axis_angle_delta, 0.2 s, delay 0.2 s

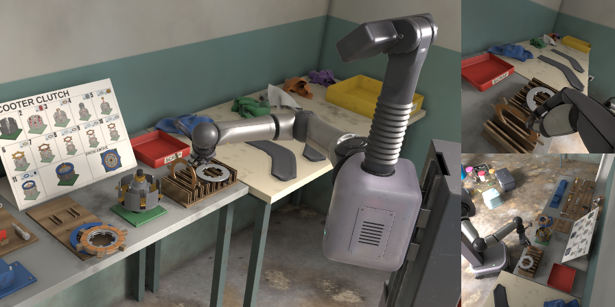R 514 -375 129, 50 -14 -85, -45 -88 -12, 0, tips 13 32 105, 14 45 106, 6 36 62, -8 34 55. Base. Camera 219 1015 919, 12 -88 -47, -98 -18 10

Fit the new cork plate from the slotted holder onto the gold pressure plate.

position: 0.0 0.0 0.9; thumb: 0.1 1.1 -0.5; index: 0.2 -1.3 -0.5; middle: 0.0 0.0 -0.5; ring: 0.0 0.0 -0.3
base: 0.0 0.0 0.0
